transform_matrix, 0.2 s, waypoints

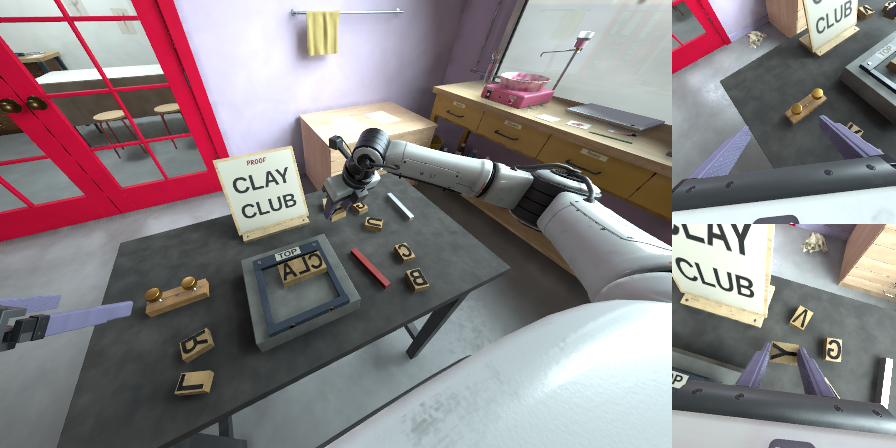R 593 -243 69, 44 8 -89, 15 -99 -2, 49. L 490 284 122, 50 -29 -82, -50 -86 0, 128. Base. Camera 144 -35 495, 65 -30 -70, -42 -91 0
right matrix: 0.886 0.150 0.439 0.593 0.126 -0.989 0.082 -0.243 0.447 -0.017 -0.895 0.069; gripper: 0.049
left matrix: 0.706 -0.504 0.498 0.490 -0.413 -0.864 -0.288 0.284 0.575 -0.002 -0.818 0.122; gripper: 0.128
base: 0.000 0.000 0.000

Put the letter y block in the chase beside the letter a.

right matrix: 0.917 -0.138 0.373 0.573 -0.140 -0.990 -0.022 -0.212 0.372 -0.032 -0.928 0.095; gripper: 0.039
left matrix: 0.706 -0.504 0.498 0.490 -0.413 -0.864 -0.289 0.284 0.575 -0.002 -0.818 0.122
